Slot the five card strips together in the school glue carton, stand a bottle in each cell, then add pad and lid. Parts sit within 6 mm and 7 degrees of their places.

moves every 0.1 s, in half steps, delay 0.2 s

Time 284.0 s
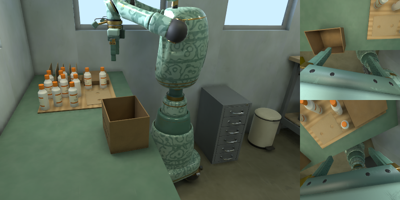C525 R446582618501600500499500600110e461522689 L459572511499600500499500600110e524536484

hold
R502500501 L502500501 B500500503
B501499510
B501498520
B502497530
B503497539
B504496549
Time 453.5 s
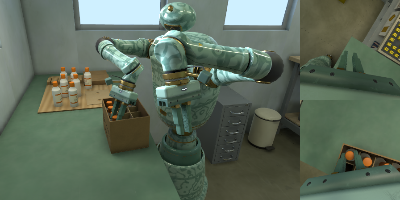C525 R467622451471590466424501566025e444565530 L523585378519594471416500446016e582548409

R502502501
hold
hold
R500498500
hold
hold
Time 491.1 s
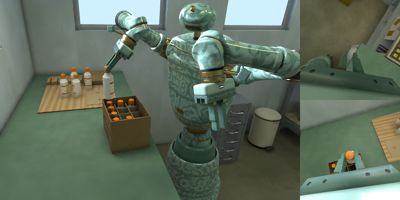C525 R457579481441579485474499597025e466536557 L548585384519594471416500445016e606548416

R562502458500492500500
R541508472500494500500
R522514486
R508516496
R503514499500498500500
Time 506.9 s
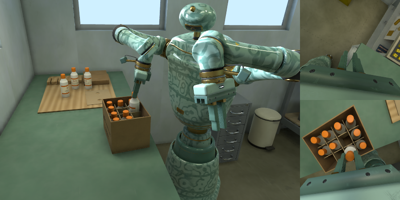C525 R484611485477597500492498600025e462553549 L548585384519594471416500446016e607548416

R502538501
R502522501
R501512503
hold
R500500500
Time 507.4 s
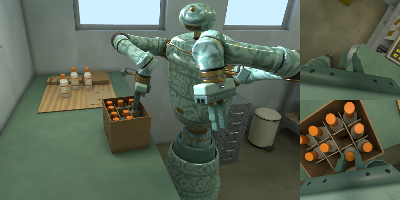C525 R484624485477597500492498600025e460561547 L548585384519594471416500445016e607548416

R500500500
hold
R500500500500500500510
R500500500500500500504
R502498501
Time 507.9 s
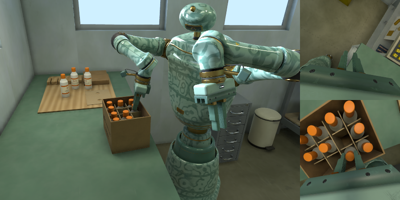C525 R484624485477597500492498600025e460561547 L548585384519594471416500445016e607548416

R502486501
R501472503
R498456503
R493446507e503470509
R478456519501504503500e493476524
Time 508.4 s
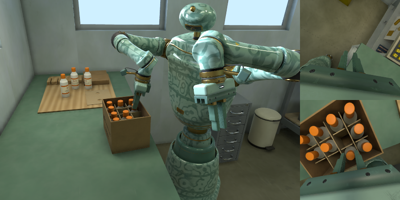C525 R484621485477597500492498600029e461558548 L548585384519594471416500445016e607548416

R458474534501506503503e483484539
R435488553499508504500e470494562
R420492564501508506500
R413496572501508506500
R410496572501510506500
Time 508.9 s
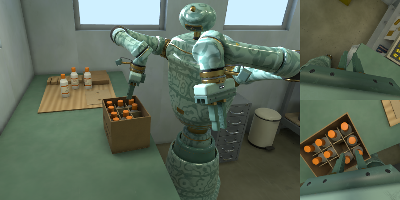C525 R475613491475597500495499600032e457554556 L548585384519594471416500446016e607548416

R410496572501510506500
R410494572501510506504
R410494572501510506500
R410494572503510507503
R412496573503510507500
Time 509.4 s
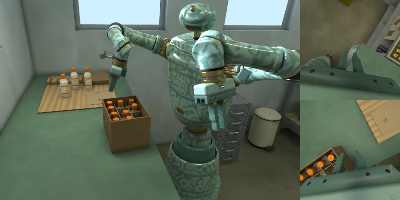C525 R449612512471596503505498600036e451553583 L548585384519594471416500445016e607548416

R410496572500510507500
R410496572500510507500
R412494573501510506503
R412494573501510506500
R410494572500510507500
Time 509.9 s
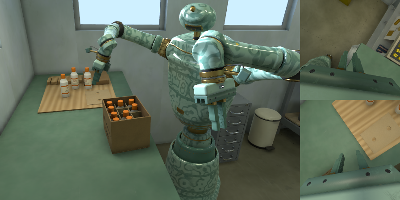C525 R428611528466594506512498599037e451554598 L548585384519594471416500445016e607548416

R410496572502510508500
R411494571503510507503
R413494572501510506500
R413494572500510507500
R412496573500510507500
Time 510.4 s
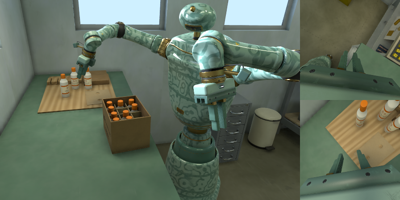C525 R405610547463592510521498598043e453556609 L548585385519594471416500445016e607548416

R411496571502510508503
R415494568503510507500
R421494563501508506500
R436498551499506504500
R453504538501506506500
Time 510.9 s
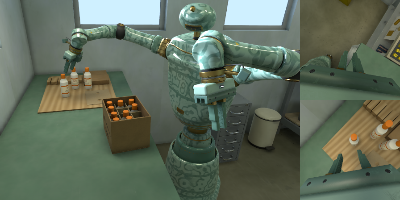C525 R382609566459590514530499595046e453559612 L548585384519594471416500446016e607548416

R471512521
R486520507
R497522501
R500520500
R500514500
